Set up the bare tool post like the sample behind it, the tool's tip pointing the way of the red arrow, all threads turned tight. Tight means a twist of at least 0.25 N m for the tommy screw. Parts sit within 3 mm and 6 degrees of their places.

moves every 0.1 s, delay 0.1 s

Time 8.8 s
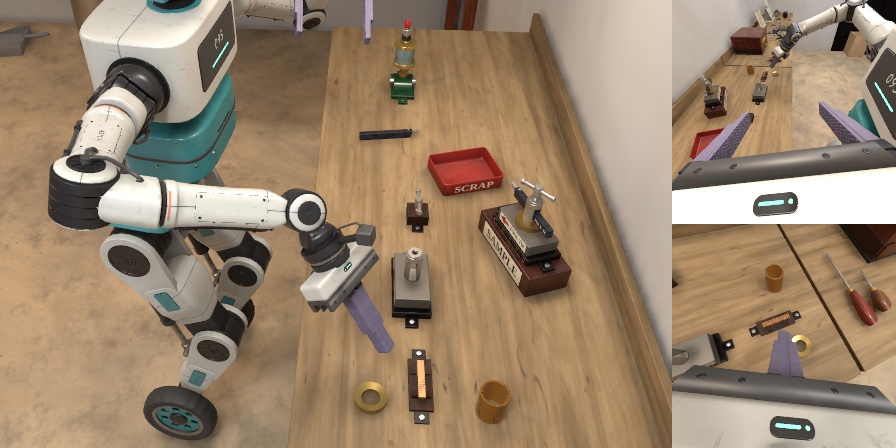C543 R523723414549581467443500417000e419647423 L503668566499547411401487494128e487700663

R494505485500506500540
R492510479500509500540
R492516478500511500540
R492521481500512500540
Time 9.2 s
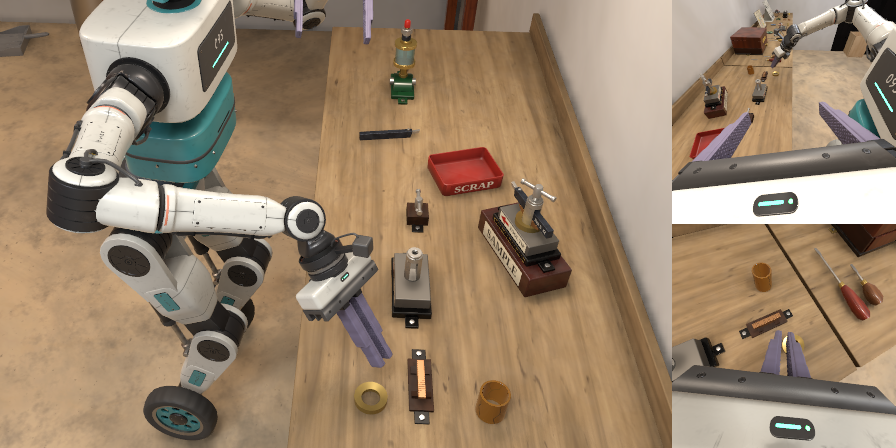C543 R520726407545581462435500424031e420648422 L503668566499547411401487494128e487700663

R495519487499509500540
R497514494499506500500
R499507498
R500502500
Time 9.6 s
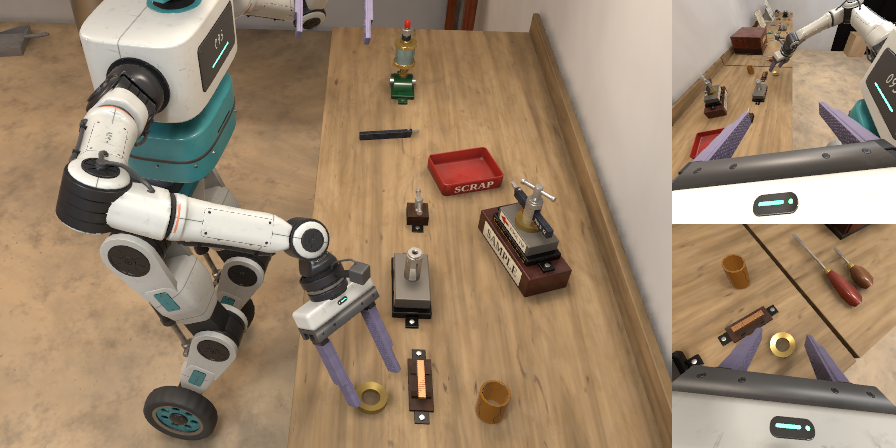C543 R518733402540580456426500432080e423649423 L503668566499547412401487494128e487700663

hold
hold
R500503500
R500508500
R500513499
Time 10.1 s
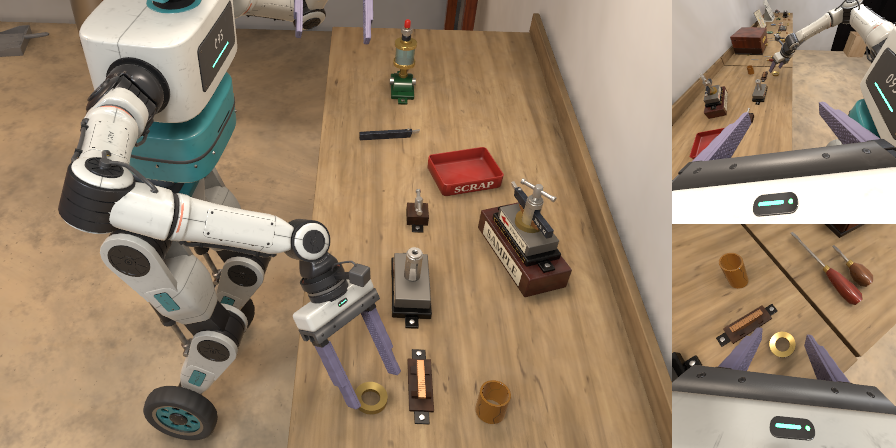C543 R519734402540580456426500432080e424649423 L503668566499547411401487494128e487700663

R501515500501500500500
R501512500
R500508500
R500504500
